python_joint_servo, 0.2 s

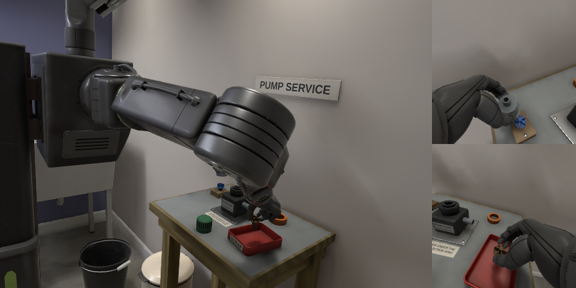R joints 93 87 -124 129 33 -31 91, 424 -277 80, 7 43 -90, 98 -18 -1, 20, tips 14 22 104, 21 54 105, 6 55 105, -8 35 47, -18 35 42. L joints 76 41 -96 103 40 -43 97, 564 52 97, 3 -50 -87, -100 -5 0, 30, tips 13 -17 104, 20 -60 105, 5 -59 106, -9 -36 47, -18 -35 43. Torso joints 737. Camera -112 -748 421, 61 76 -21, 79 -61 9
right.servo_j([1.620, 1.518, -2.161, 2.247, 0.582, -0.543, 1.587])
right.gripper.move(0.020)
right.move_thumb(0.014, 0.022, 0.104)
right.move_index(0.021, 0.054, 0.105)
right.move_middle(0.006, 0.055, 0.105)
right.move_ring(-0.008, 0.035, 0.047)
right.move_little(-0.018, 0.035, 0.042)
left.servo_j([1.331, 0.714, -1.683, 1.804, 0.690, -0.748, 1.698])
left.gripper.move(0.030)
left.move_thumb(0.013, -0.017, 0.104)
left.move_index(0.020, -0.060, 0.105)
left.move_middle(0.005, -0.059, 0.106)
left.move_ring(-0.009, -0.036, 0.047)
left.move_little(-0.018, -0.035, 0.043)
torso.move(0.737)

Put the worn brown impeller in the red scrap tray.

right.servo_j([1.578, 1.480, -2.170, 2.220, 0.502, -0.537, 1.658])
right.gripper.move(0.005)
right.move_thumb(0.016, 0.039, 0.099)
right.move_index(0.019, 0.044, 0.102)
right.move_middle(0.005, 0.046, 0.102)
left.gripper.move(0.015)
left.move_thumb(0.014, -0.038, 0.099)
left.move_index(0.019, -0.050, 0.103)
left.move_middle(0.005, -0.049, 0.102)
left.move_ring(-0.009, -0.035, 0.047)
left.move_little(-0.018, -0.034, 0.044)
